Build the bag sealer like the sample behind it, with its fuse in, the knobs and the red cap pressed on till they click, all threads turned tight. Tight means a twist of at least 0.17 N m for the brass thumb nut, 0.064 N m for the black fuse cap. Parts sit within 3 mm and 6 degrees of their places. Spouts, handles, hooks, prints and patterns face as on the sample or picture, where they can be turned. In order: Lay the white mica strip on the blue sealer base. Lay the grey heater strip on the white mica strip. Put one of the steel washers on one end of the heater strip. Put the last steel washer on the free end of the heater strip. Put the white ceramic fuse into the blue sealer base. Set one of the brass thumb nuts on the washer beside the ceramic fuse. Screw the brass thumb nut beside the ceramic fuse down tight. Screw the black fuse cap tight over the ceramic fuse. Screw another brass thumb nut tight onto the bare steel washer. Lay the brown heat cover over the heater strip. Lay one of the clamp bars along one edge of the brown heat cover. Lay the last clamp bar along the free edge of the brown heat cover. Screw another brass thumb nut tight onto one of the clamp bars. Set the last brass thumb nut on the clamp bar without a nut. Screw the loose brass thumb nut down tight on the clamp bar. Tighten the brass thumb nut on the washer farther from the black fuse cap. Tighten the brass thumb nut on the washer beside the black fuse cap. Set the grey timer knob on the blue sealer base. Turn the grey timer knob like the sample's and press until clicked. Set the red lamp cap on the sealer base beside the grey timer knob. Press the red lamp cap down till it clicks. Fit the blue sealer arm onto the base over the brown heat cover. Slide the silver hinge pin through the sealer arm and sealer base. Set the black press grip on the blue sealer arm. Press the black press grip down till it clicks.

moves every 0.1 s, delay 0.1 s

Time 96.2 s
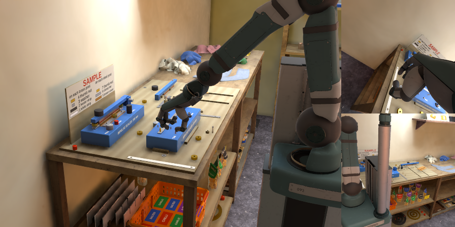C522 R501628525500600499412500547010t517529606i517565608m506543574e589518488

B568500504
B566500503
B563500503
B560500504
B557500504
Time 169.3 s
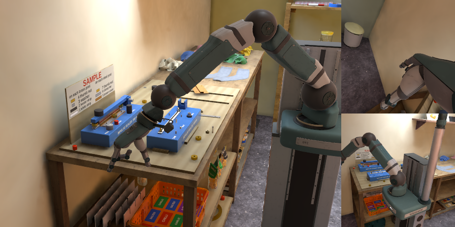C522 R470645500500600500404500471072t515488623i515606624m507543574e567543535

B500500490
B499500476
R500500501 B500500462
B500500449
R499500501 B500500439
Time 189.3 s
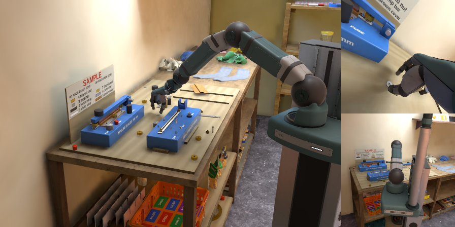C522 R486666678492599507428489568021t515522624i516572625m507543574e564563609

R505489501495501495500
R503495501498500498500
R501499500
hold
hold
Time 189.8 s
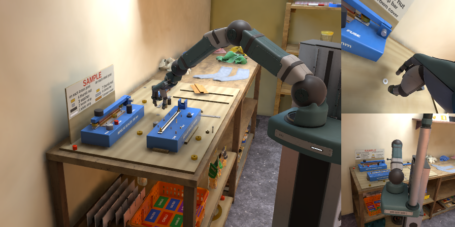C522 R488661678500600500428500569022t515521624i516573625m507544574e565561609

hold
R500495500
R500491500
R500493500
hold
hold
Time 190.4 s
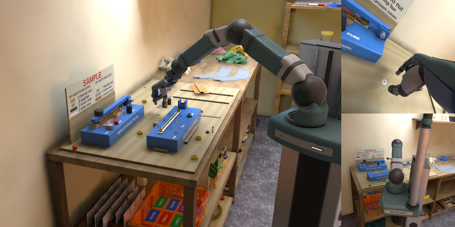C522 R488659678500600500428500569022t515521624i516573625m507544574e566560608

R500499500
Rt500496501i499505502
Rt500486502i499516502
Rt500476500i500525500
Rt500473498i500525497
Rt500480497i501517497
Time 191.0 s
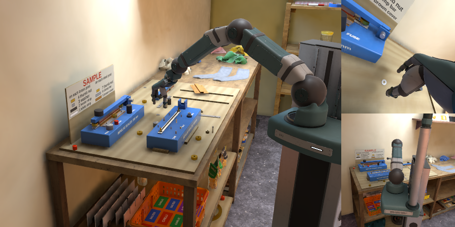C522 R488659678500600500428500569044t515508626i515589627m507544574e566560608

hold
hold
hold
R499503499t500505501i499493501
R498505498t500515501i499487501
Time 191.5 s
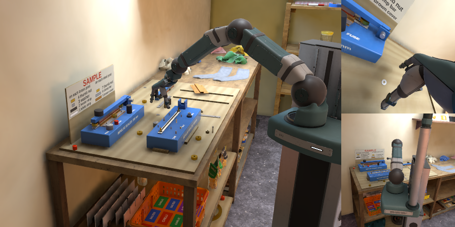C522 R488659678500600500428500569070t515488623i516604624m507544574e566560608

R497507498t500515500i500489500
R497507498t500512496i500493498
R498507498500499500500t500510490i500492488
R498506498t501511484i501489482
R499507499t501510486i501490485
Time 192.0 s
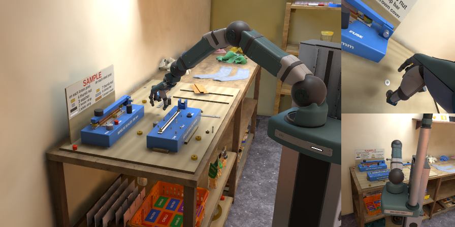C522 R487663677500600500427500569038t515510618i515583619m507544574e564562609

R499507499t501512492i501491493
R500508499t500510497i501490499
R500507499t501509499i501495500
R500504500i501495500
Rt499495500i500498499
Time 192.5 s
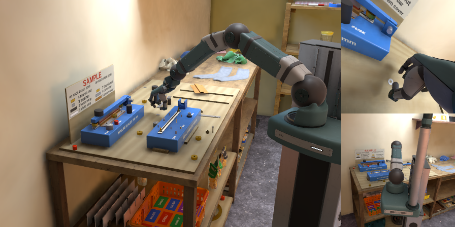C522 R486666677500600500427500569016t517526606i517570608m507544574e564564609

Rt499495500i500498499m500500498
R500500500t500501500i500498500m499500500
Rt501503500m500500501
Rt501504500m500500501
Rt500501499i500498499
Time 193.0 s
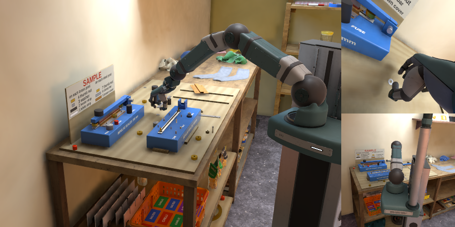C522 R486666677500600500427500569015t517525607i517567608m506543574e563565609

Rt500501499i500497499m500500498
Ri500499500m499500500
Rt500501500i500499500m500500498
Ri500501501m500500501
hold
Ri500501500
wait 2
R500508500
R500515500
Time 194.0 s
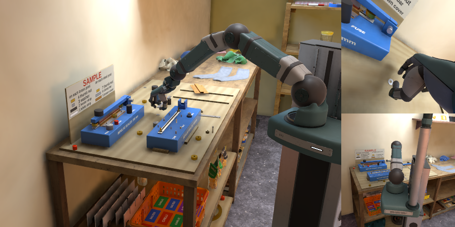C522 R486667677500600500427500569012t517527606i518566608m506543574e563565609

R500517500
R500513500
R500510500
R500507500
R500504500
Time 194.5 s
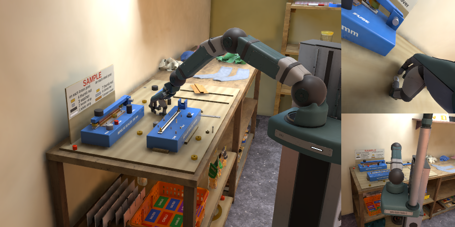C522 R486674677500600500427500569012t517527606i518566608m506543574e562569611

hold
hold
hold
Ri499501501
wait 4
Rt501504501i501496501
hold
Rt501504500i501495500
Rt500503500i500495500
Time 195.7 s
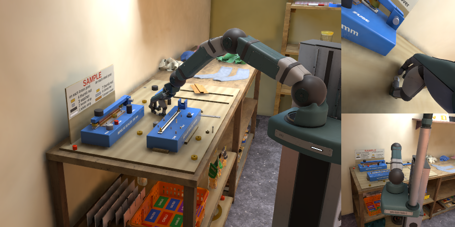C522 R486674677500600500427500569008t517530607i518563608m506543574e562569611

Ri500495500
Rt500498500i500495500
Rt500498500i500499500
R501502499t500502499i500498499m500500499
Rt500504498i500497498m500500497
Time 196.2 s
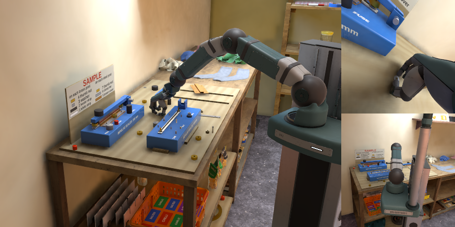C522 R486674677500600500427500569005t518531607i518559608m506543574e562569611

hold
Ri501496499m500500497
Rm500500497
Rm500500497
Rm500500497
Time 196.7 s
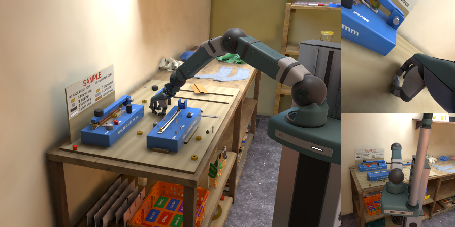C522 R486674677500600500427500569004t518532607i518559608m506544570e562569611

hold
R500493500m500500497
R500482500
R502468497
R507459492
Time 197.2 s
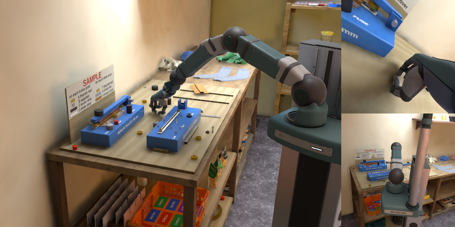C522 R486671677500600500427500569004t518533606i519560608m506544565e563567610

R514458484
R520464476500499500500
R526475469
R530485465500499499500
R532493463499499499500
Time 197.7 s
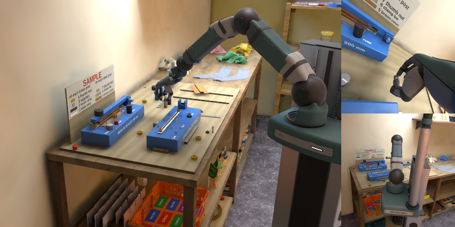C522 R494652667499600501427499568004t518533606i519560609m506544565e571548602

R532498462499499499500
R528503466500499499500
R521508475500499499500
R512509486
R504505494
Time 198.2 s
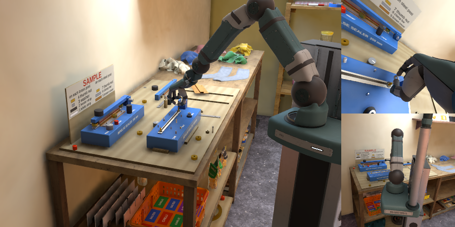C522 R510652650500600501425499566004t518533606i519560609m506544565e579536592

hold
R500500500500500500500t500502499i501495497m500501499
hold
R500500500
R500500500
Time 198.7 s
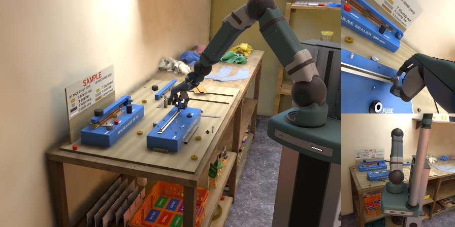C522 R511653648500600500425500566004t518532607i519559608m506544564e580535592

R500502501
hold
hold
hold
hold
R500501500
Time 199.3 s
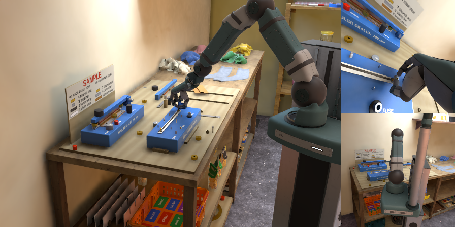C522 R511653649500600500425500566005t518532607i519559608m506545564e579536592

R500503500
R500503500
R500503500
R500502500
hold
